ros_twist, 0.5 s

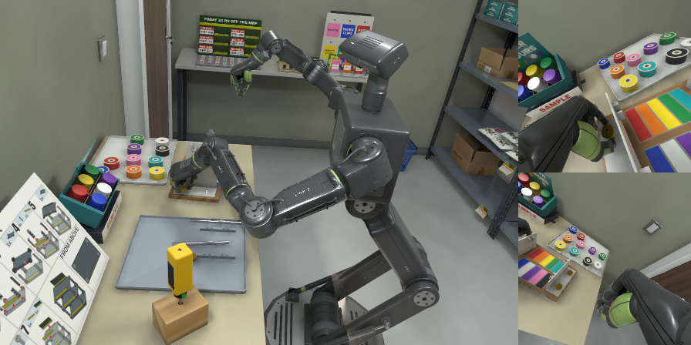R 449 -326 1121, -1 1 -100, 100 1 -1, 0, tips 14 38 123, 19 49 125, 7 44 69, -10 41 61, -21 40 55. L 585 13 890, 3 -24 -97, -99 -10 -1, 16, tips 15 -25 124, 15 -69 125, 7 -43 74, -10 -40 66, -21 -39 59. Base. Camera 303 1178 1652, 2 -87 -50, -99 -8 9

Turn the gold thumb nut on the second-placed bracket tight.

right_twist: {linear: {x: 0.000, y: 0.000, z: 0.000}, angular: {x: 0.00, y: 0.00, z: 0.00}}
right_gripper: {position: 0.000}
right_thumb: {thumb_x: 0.000, thumb_y: 0.000, thumb_z: 0.000}
right_index: {index_x: 0.000, index_y: 0.000, index_z: 0.000}
right_middle: {middle_x: 0.000, middle_y: 0.000, middle_z: 0.000}
right_ring: {ring_x: 0.000, ring_y: 0.000, ring_z: 0.000}
right_little: {little_x: 0.000, little_y: 0.000, little_z: 0.000}
left_twist: {linear: {x: -0.002, y: -0.001, z: 0.000}, angular: {x: 0.00, y: 0.00, z: 0.41}}
left_gripper: {position: 0.019}
left_thumb: {thumb_x: 0.000, thumb_y: 0.004, thumb_z: 0.000}
left_index: {index_x: 0.000, index_y: -0.004, index_z: 0.002}
left_middle: {middle_x: 0.000, middle_y: 0.000, middle_z: 0.000}
left_ring: {ring_x: 0.000, ring_y: 0.000, ring_z: 0.000}
left_little: {little_x: 0.000, little_y: 0.000, little_z: 0.000}
cmd_vel: {linear: {x: 0.000, y: 0.000}, angular: {z: -0.002}}
